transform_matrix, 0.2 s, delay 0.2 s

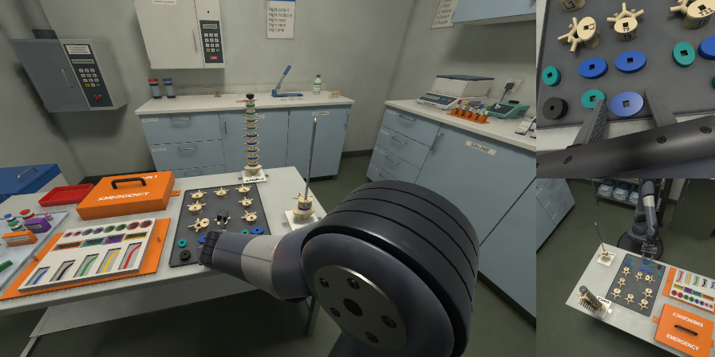R 464 190 21, 64 8 -77, 13 -99 1, 52. Base. Head -12 32. Camera 28 135 540, 83 -18 -53, -21 -98 0
matrix: 0.758 0.133 0.639 0.464 0.106 -0.991 0.081 0.190 0.644 0.007 -0.765 0.021; gripper: 0.052
base: 0.000 0.000 0.000
head: -0.217 0.559

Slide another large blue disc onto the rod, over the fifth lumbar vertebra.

matrix: 0.758 0.132 0.639 0.465 0.106 -0.991 0.079 0.190 0.643 0.008 -0.765 0.025; gripper: 0.038
